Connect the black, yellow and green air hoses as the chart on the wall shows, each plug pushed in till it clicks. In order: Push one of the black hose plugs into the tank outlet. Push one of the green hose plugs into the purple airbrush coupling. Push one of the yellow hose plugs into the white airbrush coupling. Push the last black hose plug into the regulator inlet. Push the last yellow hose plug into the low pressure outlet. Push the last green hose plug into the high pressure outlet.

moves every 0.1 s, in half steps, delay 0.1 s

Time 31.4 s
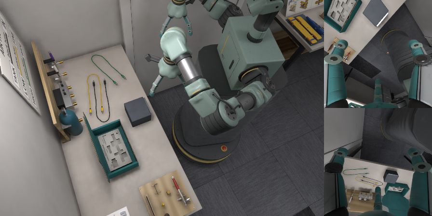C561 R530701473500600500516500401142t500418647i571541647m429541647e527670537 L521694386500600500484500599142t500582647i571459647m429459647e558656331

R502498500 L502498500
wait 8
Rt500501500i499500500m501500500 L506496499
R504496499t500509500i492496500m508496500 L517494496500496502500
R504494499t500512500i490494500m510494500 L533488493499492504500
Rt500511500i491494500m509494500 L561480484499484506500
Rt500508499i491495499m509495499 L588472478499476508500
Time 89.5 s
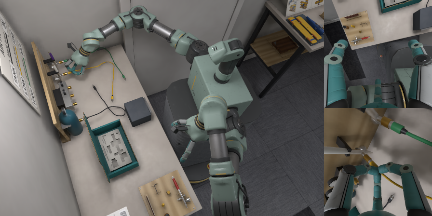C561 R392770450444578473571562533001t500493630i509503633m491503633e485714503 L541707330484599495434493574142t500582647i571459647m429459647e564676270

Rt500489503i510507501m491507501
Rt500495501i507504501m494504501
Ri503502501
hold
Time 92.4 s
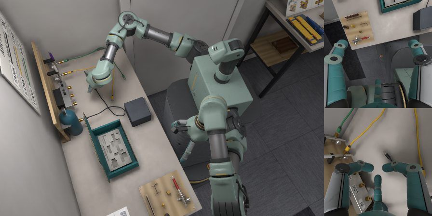C561 R425764429460583540559556442023t500480633i517510633m483510632e474697469 L541707330484599495434493574142t500582647i571459647m429459647e563676270

R512566498498526500500
R498566514
R493554521
R492532517
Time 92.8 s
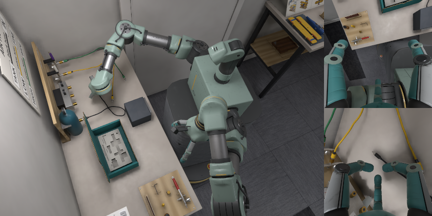C561 R428774427468583546548556432023t500480633i517510633m483510632e471704463 L541707329484599495434493574142t500582647i571459647m429459647e563676270

hold
R499504504
hold
hold
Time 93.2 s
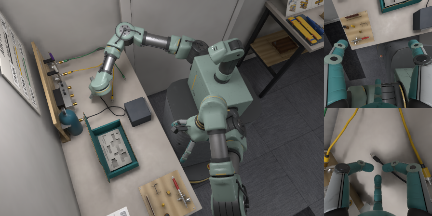C561 R427779429468583545548556432023t500480633i517510633m483510632e471707464 L541707330484599495434493574142t500582647i571459647m429459647e564676270

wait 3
R502496502
hold
hold
R497502510
R489508519
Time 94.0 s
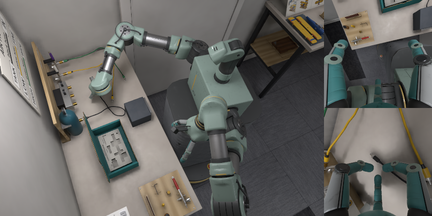C561 R426779429468583545548556432023t500480633i517510633m483510632e471707465 L541707330484599495434493574142t500582647i571459647m429459647e564676270

R482522528
R479534533
R486540526
R492540517
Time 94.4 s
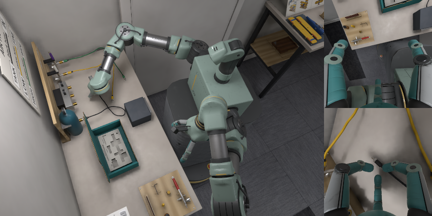C561 R423783434468583545548555432023t500480633i517510633m483510632e471709467 L541707330484599495434493574142t500582647i571459647m429459647e564676270

R499530506
R502520502
hold
hold
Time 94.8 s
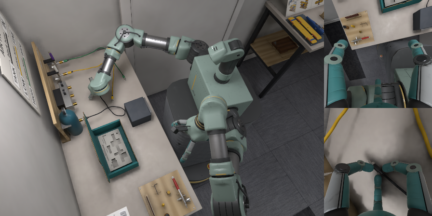C561 R423788435468583545548555432023t500480633i517509633m483510632e471714468 L541707330484599495434493574142t500582647i571459647m429459647e564676270

hold
Rm501500500
Ri501501500
hold
Rt500505499i496498500m504498500
hold
Rt500505500m504498500
Rt500504500i496498500m504498500
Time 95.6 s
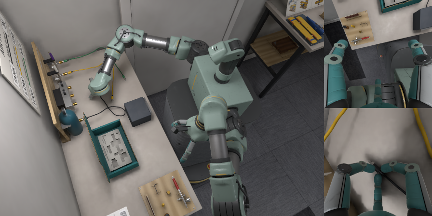C561 R423788435468583545548555432015t500485632i514507632m486508632e471714467 L541707330484599495434493574142t500582647i571459647m429459647e563676270

Rt500499500i496498500m504498500
Rt500498500i496498500m504498500
Ri496498500m504498500
Rt500503499i497499498m503499498
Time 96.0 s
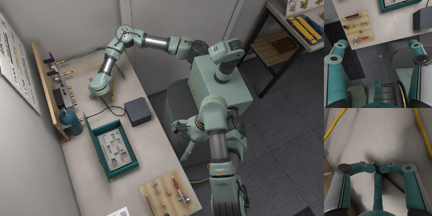C561 R423788435468583545548555432010t500484632i511505633m490506633e471714467 L541707330484599495434493574142t500582647i571459647m429459647e563676270

Rt500505498i495498496m504498496
hold
R502496500t500502499i496499497
R502490498t500501500
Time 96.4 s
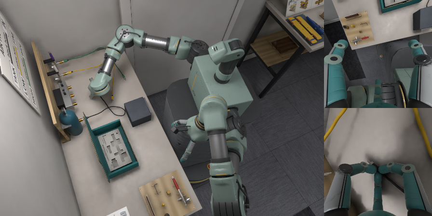C561 R423788435468583545548556432008t500487631i510505632m490506632e471714467 L541707330484599495434493574142t500582647i571459647m429459647e564676270

R505478497
R507462493i495498497m505498497
R507446495t500503499i494497496m506497497
R502432500m507497496
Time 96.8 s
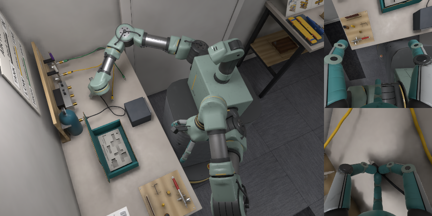C561 R423785434468583545548556432007t500488631i510505632m490505632e471712467 L541707330484599495433493574142t500582647i571459647m429459647e564676270

R497432506t500504498i493497495
R497444508t500504498i492496494m508496494
R499462506t500504498i491496494m509496494
Rt500504498i490496493m510495493
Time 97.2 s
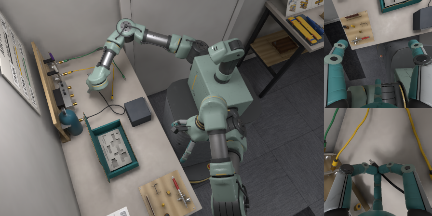C561 R423775434468583545548555432005t500490630i510504632m490505632e472705468 L541707330484599495434493574142t500582647i571459647m429459647e564676270

R499490504t500504499i489496493m510496493
Rt500504499i488496492m511495492
Ri488495491m512495491
Rt500505498i487494490m513494490
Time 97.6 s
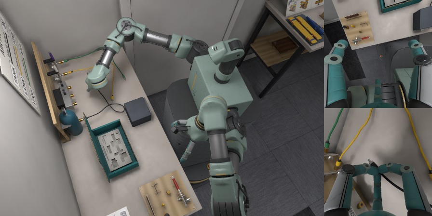C561 R423773435468583545548555432002t500493629i509503632m491504632e472704469 L541707330484599495434493574142t500582647i571459647m429459647e564676270

Ri486494489m514494489
Rt500506497i485494489m515493489
R504496501i485493488m515493488
R508490501500496500500
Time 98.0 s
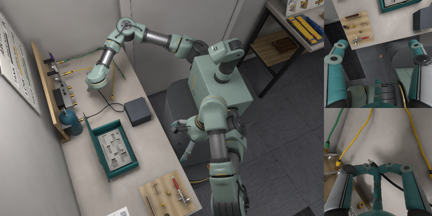C561 R423773435468583545548556432002t500493629i509503633m491504633e472704469 L541707330484599495434493574142t500582647i571459647m429459647e564676270

R514482502500488500500
R522472505502478502500
R527464506504468503500
R529460506503460505500e519464539
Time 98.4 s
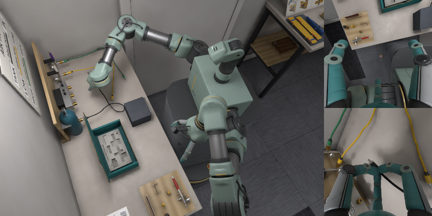C561 R425770435464583543553556436002t500493629i509503633m491503633e473702471 L541707330484599495434493574142t500582647i571459647m429459647e564676270

R530462504503456505500
R530464504503454505500
R528464504505454505500
R526464504505454505500
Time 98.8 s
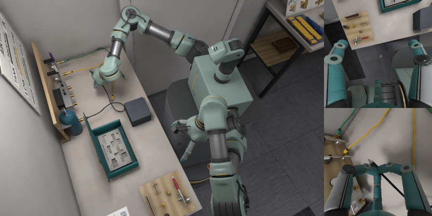C561 R429764435452581534566559453002t500493629i509503633m491503633e477696479 L541707330484599495434493574142t500582647i571459647m429459647e564676270

R522466501503454505500
R520466499501454504500
R516464498501454506500
R511464495501454506500
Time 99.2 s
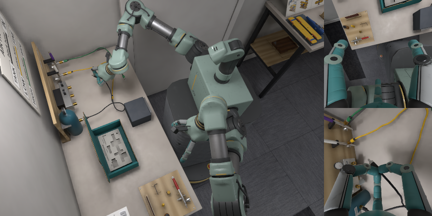C561 R432759435443579523573562471002t500493629i509503633m491503633e481693488 L541707330484599495434493574142t500582647i571459647m429459647e564676270

R503464490501454508500
R490472484501454506500
R481480479501454508500
R473490478499454506500
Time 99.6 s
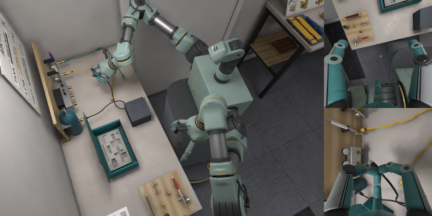C561 R432753433435576504576565495002t500493629i509503633m491503633e486693496 L541707330484599495434493574142t500582647i571459647m429459647e564676270

R469496479499454508500
R467502479499454508500
R465506475499454508500
R463518464497458506500e495526503
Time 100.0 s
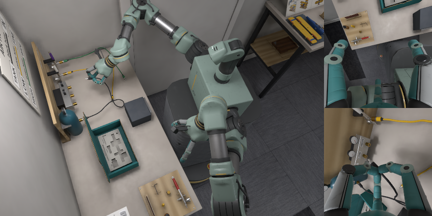C561 R426753428433573486572568515002t500493629i509503633m491503633e488697502 L541707330484599495434493574142t500582647i571459647m429459647e564676270

R464530453497462506500
R473550436497474504500
R484566423
R493570418
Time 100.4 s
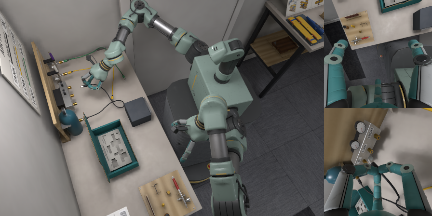C561 R420759419436572472566570528002t500493629i509503633m491503633e486702500 L541707330484599495434493574142t500582647i571459647m429459647e564676270

R496562425
R498542443
R495522463
R497506481
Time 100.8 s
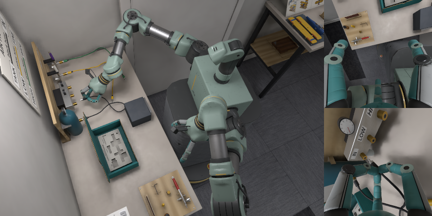C561 R419769408436572472565570529002t500493629i509503633m491504633e478708489 L541707330484599495433493574142t500582647i571459647m429459647e564676270

hold
hold
hold
hold
R498496498503496496500
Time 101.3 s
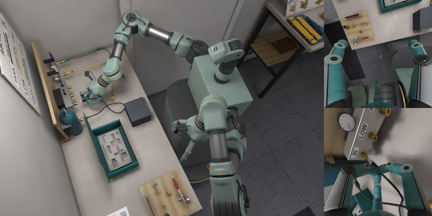C561 R418770405436571471565570529002t500493629i509503633m491504633e477709487 L541707330484599495434493574142t500582647i571459647m429459647e564676270

R493496495505494493500
R491494493505496493500
R491496495
R493496495500500498500
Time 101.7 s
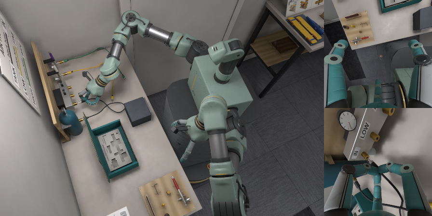C561 R417770404439574472567567532002t500493629i509503633m491504633e477708485 L541707330484599495434493574142t500582647i571459647m429459647e564676270

R492496497
R493496495
R491496495e496494487
R487494494
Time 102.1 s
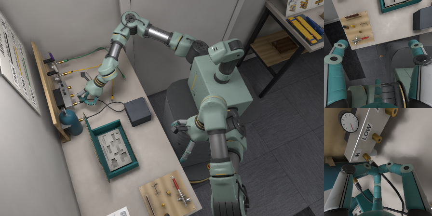C561 R416770404440575472567567532002t500493629i509503633m491504633e476708484 L541707330484599495434493574142t500582647i571459647m429459647e564676270

R485492494
R487494494
hold
hold
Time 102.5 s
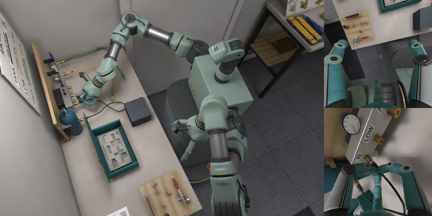C561 R414770403440575472568566532001t500494629i509504633m491504633e476707482 L541707330484598495434493574142t500582647i571459647m429459647e564676270

hold
R490496497
R485496494
R481496493
R479494491
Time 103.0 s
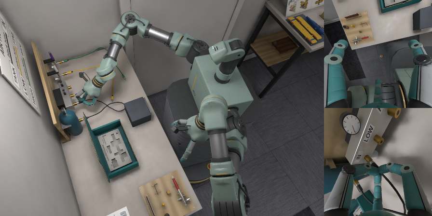C561 R414770403440575472568566532001t500495629i509504633m491505633e476707482 L541707330484599495434493574142t500582647i571459647m429459647e563676270

R477494491
R477496489
hold
hold
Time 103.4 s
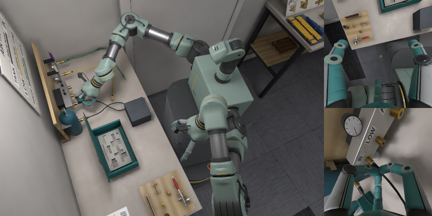C561 R413770402440575472568566532002t500496628i509506632m491506632e475707481 L541707330484598495434493574142t500582647i571459647m429459647e563676270

R488496496
R496496499
R502498502
R510498503
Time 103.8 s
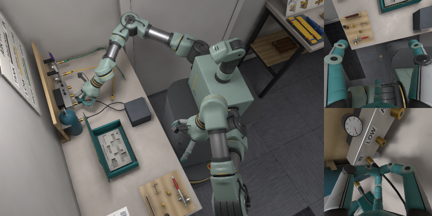C561 R413770402440575472568566532002t500496628i509506632m491506632e475707481 L541707330484599495434493574142t500582647i571459647m429459647e563676270

R512498504
hold
hold
R508498503
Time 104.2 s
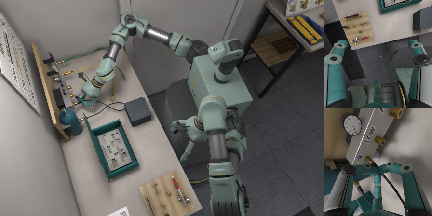C561 R413770403440574472567567532001t500494629i509504633m491504633e475707482 L540707330484599495433493574142t500582647i571459647m429459647e564676270

hold
hold
hold
hold
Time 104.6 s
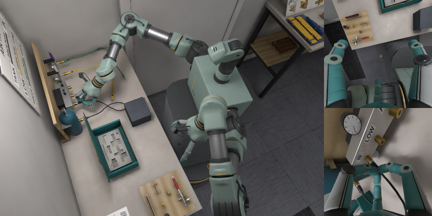C561 R414770403439574471567567532001t500493629i509503633m491503633e476707483 L541707330484599495433493574142t500582647i571459647m429459647e564676270

Rt500505497i486494489m514494489
Rt500498500i494499494m505499494
Rt500490503i504505499m496505499
Rt500488504i508507500m492507500
Rt500490503i509508501m491507501
